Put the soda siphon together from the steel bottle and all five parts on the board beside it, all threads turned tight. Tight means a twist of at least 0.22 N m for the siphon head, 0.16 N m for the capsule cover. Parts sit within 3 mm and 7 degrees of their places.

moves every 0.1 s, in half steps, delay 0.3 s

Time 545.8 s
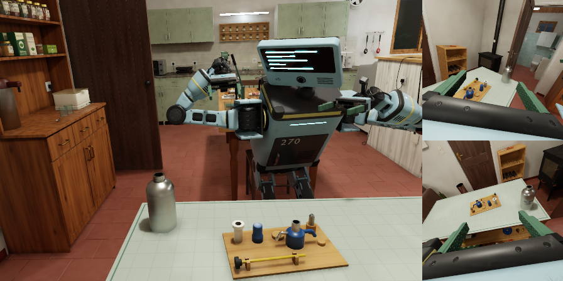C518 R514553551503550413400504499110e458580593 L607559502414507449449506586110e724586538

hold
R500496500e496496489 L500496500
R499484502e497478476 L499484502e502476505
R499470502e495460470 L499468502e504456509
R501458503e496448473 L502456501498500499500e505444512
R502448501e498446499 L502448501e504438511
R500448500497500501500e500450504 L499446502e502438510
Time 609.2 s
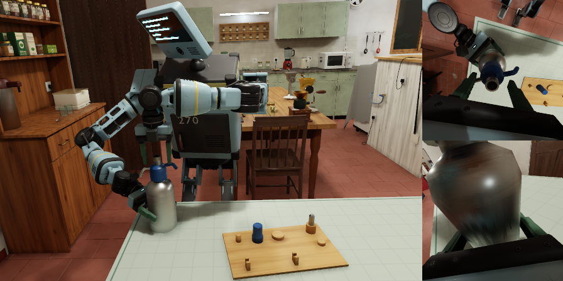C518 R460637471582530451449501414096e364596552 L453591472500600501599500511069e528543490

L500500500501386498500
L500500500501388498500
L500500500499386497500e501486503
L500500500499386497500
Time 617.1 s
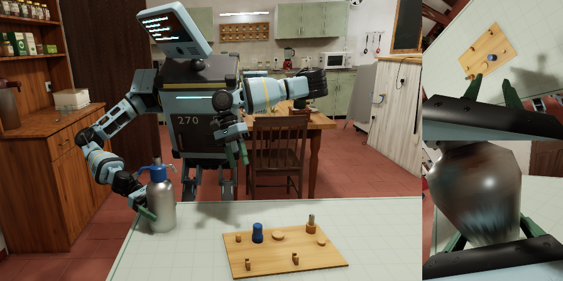C518 R460637471582530451449501414096e364596552 L524596466523589461427542554044e585535497

L602564494459440524500e567552550
L599568494457442527500e562554554
L595568494456446529500
L583562495460454527500
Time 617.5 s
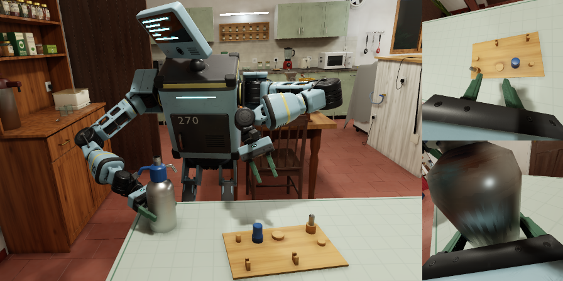C518 R460637471582530451449501414096e364596552 L550610464532579447406535496044e605548508

L572552496463462524500
L551538497473474518500
L532524498484484510500
L514510498493492505500
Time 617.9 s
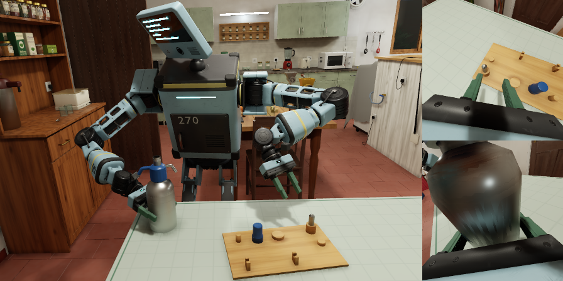C518 R460637471582530451449501414096e364596552 L566622463537570438410512459044e614556517

hold
L500500500
hold
L500502500
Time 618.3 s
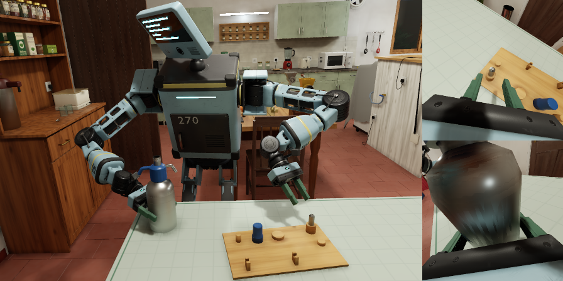C518 R460637471582530451449501414096e364596552 L572627463539566435414500449044e617560522

L503506495
L508512488500498500500
L514522480502498501500
L519530472503498499500
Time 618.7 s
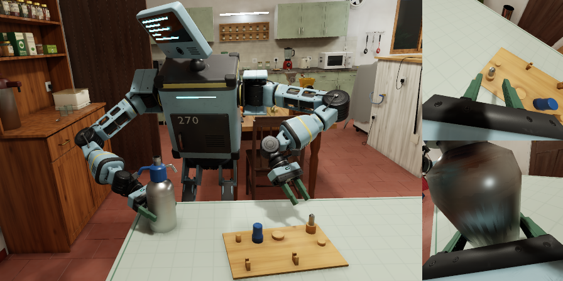C518 R460637471582530451449501414096e364596552 L573627463539566435414500449044e617560522

L520532470e492504489
L519532472e492502489
L514524476
L512520481
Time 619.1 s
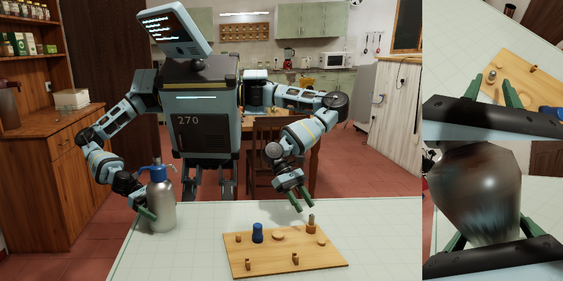C518 R460637471582530451449501414096e364596552 L576633457540566437415501447044e616561521

L508512488
L505508494
L502502496
hold
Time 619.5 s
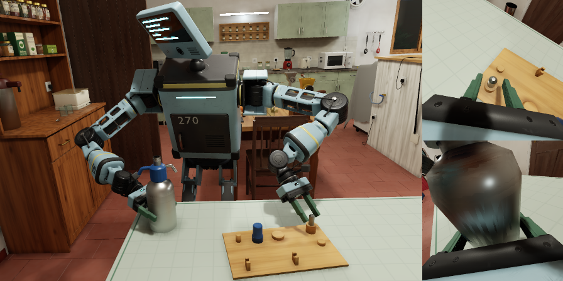C518 R460637471582530451449501414096e364596552 L579638453540566437415501447044e615562520

hold
L500500500500500500460
L500500500500500500460
L500500500500500500463
